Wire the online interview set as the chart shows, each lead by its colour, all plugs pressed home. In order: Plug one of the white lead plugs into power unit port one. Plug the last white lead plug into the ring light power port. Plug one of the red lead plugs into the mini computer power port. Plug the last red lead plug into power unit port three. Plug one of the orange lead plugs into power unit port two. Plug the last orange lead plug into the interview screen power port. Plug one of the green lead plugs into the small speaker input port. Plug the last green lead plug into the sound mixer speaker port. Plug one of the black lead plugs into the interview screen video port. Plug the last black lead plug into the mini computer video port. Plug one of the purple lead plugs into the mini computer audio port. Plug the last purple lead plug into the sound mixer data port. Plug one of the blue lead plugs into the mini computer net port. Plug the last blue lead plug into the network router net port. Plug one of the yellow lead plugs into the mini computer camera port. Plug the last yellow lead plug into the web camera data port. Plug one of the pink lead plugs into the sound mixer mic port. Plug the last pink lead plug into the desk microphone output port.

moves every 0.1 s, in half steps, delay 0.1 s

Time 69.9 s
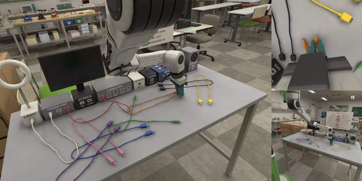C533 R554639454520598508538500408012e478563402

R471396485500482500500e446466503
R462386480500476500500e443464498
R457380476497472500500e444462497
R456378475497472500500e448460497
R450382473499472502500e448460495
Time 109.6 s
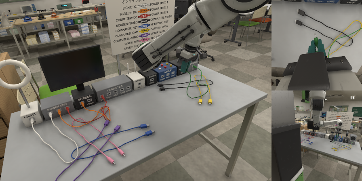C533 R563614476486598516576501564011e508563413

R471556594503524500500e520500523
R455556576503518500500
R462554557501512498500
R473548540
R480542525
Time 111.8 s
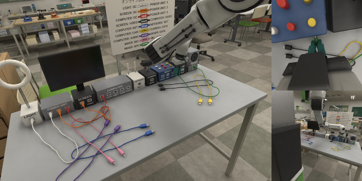C533 R558635505489598519588500548011e520563425

R492500514
R493500512
R490500515
R489500517
hold
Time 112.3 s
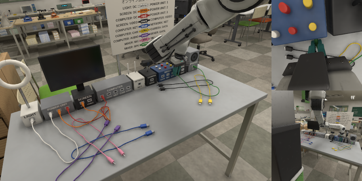C533 R557635507490598518588501548011e521562427

R494500511
R495500509
R495500506
R496500505
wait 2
R498500503502500501510
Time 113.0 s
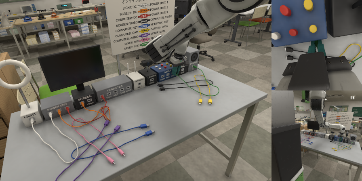C533 R556635508490598518588500548011e521562427

R499500502502500501512
hold
hold
R500500500
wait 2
R500498497
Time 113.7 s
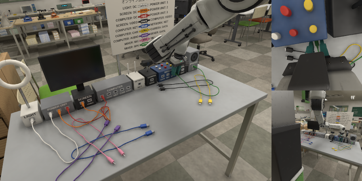C533 R556635508489598519588501548023e521563427

R502484494e490492500
R504468488501496498510e484490495
R505458468501480498500e480498484
R503460444500464500500
R500472429500452500500
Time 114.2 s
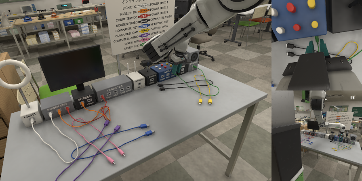C533 R557630504489598519585500553023e517562425

R494484424498442499500
R479496430497438500500e494530457
R464506439497438500500e494526457
R449514449500438500500e493526454
R441516456500438500500e494528452
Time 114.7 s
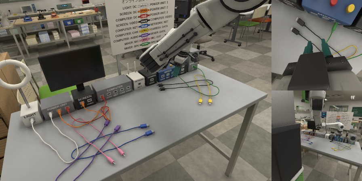C533 R553626487481598511549500587033e514569413

R436518462498440499500e496524456
R435520469498446499500
R445518477500456500500
R460514483499466502500
R473508489499478502500
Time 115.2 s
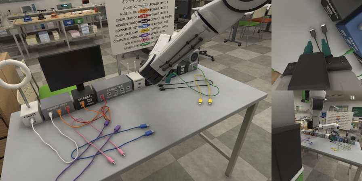C533 R537631477480598501500499600033e513575402

R485502493500488500500
R492500497
R498500499
hold
hold
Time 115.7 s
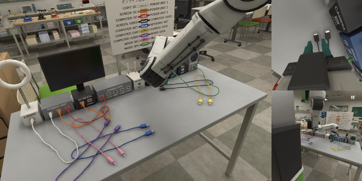C533 R533632476480598498489500599033e514576400

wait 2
R500514500500500500495
R500530500500498500500
R501540498
R503540500e508506499
R501534498e504504501
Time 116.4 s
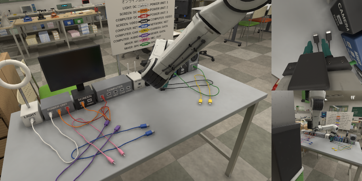C533 R533637476480598498488500599032e515577399

R500526500
R500516500
hold
hold
R501498498500500500471
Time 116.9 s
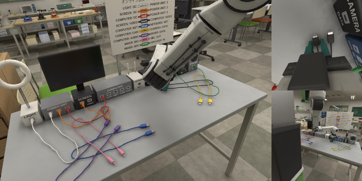C533 R533643476479598498488500599028e516578399

hold
hold
R500500500
hold
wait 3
R500482500
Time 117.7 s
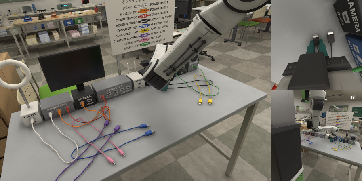C533 R534643475479598498488500599019e516578399

R497462495500502500500
R481446472500508500500
R465442447500518500500e457486445
R448444423500526500500e442480418
R435452408499534502500e438474398
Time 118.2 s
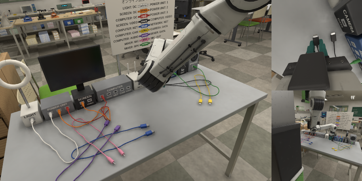C533 R529632468479598500497499600019e511577393

R422460405497536500500e440464389
R412466412497538500500e443452388
R400472420497538500500e448444392
R392478427498536499500e455440396
R387482436498536499500e465438403
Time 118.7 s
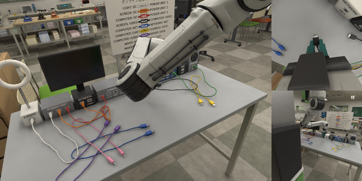C533 R506623446479598507530500595019e496566365

R385486442500536500500e474440413
R383488445500536500500e481442424
R381490447500536500500e487446433
R379492450500536500500e488450447
R378496457502536501500e490458464
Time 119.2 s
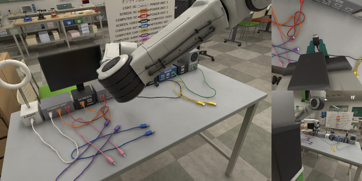C533 R476620431483598512559500580019e489551343

R376504470502538501500
R376510483502538501500
R381520502500536503500
R391530518500532503500
R418540529500524500500
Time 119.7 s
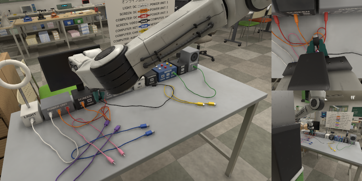C533 R443622426488598518582500557019e486544342

R444546529500516500500
R469544526500508503500
R485540522500504503500
R495530516
R497518513
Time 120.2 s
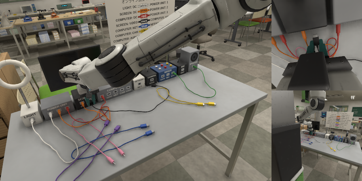C533 R432633432490598519588500548019e485549358

R499508507
hold
hold
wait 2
R500500503
R501500506
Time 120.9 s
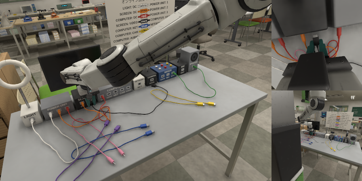C533 R431635434489598519588500548019e485550360

R498498509
R497498510
R496498512
R495500509
R495500509e494492513
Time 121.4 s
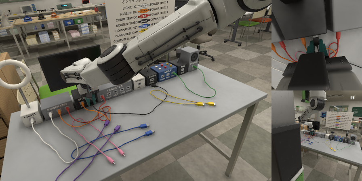C533 R431635436490598519588500548019e485550363

R494498511
R494498511
R494498513
R493498515
R492498517
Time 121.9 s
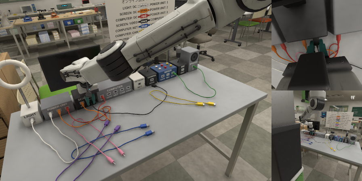C533 R430635437490598518588500548019e484548366

hold
hold
R498498506
R499498504
hold
hold
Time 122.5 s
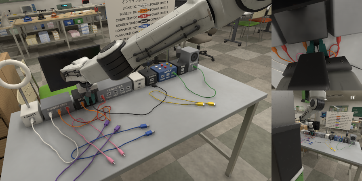C533 R429635438490598518588500548019e484548367

R500498503502500501510
R502498501502500501512
hold
hold
hold
R501498498
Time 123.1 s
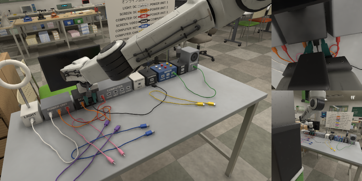C533 R429635438489598519588500548031e484548367

R505484494
R513468487500498500500
R537458476500494500500
R566460465500490500503
R593470469500486500500e510490416
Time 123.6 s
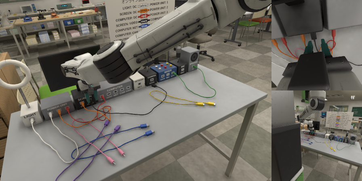C533 R435628435488598519586501550031e483547359

R614482485500484497500e513496436
R620492516500482497500e508504473
R618498545498482499500e503514512
R611502565498482499500e499520543
R607504574500482497500e500524561
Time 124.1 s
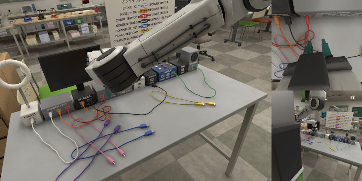C533 R464625438486598517578501563034e486547348

R604506578500484497500e503526571
R604506578500484500500e506528579
R603504576500484500500e511530583
R603504576500484500500e516530589
R603504576500484500500e522528594
